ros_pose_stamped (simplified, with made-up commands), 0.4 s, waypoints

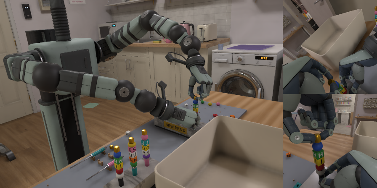R 663 91 66, -6 74 -67, 100 8 0, 0, tips 13 30 104, 14 47 105, 6 38 53, -9 36 47. L 661 102 142, -10 -24 -97, -94 35 1, 3, tips 15 -27 90, 15 -48 91, 6 -37 58, -8 -34 51. Base. Camera 1002 -510 410, -66 68 -32, 74 67 -8
right_pose: {position: {x: 0.6634, y: 0.0914, z: 0.0664}, orientation: {x: -0.621, y: -0.672, z: -0.276, w: 0.296}}
right_gripper: {position: 0.0000}
right_thumb: {thumb_x: 0.0128, thumb_y: 0.0299, thumb_z: 0.1045}
right_index: {index_x: 0.0144, index_y: 0.0467, index_z: 0.1054}
right_middle: {middle_x: 0.0055, middle_y: 0.0380, middle_z: 0.0525}
right_ring: {ring_x: -0.0085, ring_y: 0.0363, ring_z: 0.0472}
left_pose: {position: {x: 0.6614, y: 0.1020, z: 0.1419}, orientation: {x: 0.567, y: -0.813, z: 0.070, w: 0.111}}
left_gripper: {position: 0.0026}
left_thumb: {thumb_x: 0.0149, thumb_y: -0.0269, thumb_z: 0.0900}
left_index: {index_x: 0.0154, index_y: -0.0477, index_z: 0.0914}
left_middle: {middle_x: 0.0055, middle_y: -0.0366, middle_z: 0.0576}
left_ring: {ring_x: -0.0084, ring_y: -0.0339, ring_z: 0.0515}
base: {forward: 0.0000, left: 0.0000, turn_left: 0.000}

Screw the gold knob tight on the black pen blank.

right_pose: {position: {x: 0.6632, y: 0.0932, z: 0.0665}, orientation: {x: -0.620, y: -0.672, z: -0.276, w: 0.297}}
right_thumb: {thumb_x: 0.0153, thumb_y: 0.0400, thumb_z: 0.1014}
right_index: {index_x: 0.0150, index_y: 0.0384, index_z: 0.1022}
right_middle: {middle_x: 0.0055, middle_y: 0.0380, middle_z: 0.0524}
right_ring: {ring_x: -0.0085, ring_y: 0.0358, ring_z: 0.0475}
left_pose: {position: {x: 0.6617, y: 0.1014, z: 0.1410}, orientation: {x: 0.360, y: -0.923, z: 0.045, w: 0.125}}
left_gripper: {position: 0.0006}
left_thumb: {thumb_x: 0.0148, thumb_y: -0.0284, thumb_z: 0.0886}
left_index: {index_x: 0.0163, index_y: -0.0457, index_z: 0.0905}
left_middle: {middle_x: 0.0055, middle_y: -0.0366, middle_z: 0.0560}
left_ring: {ring_x: -0.0084, ring_y: -0.0339, ring_z: 0.0502}
base: {forward: 0.0000, left: 0.0002, turn_left: 0.000}
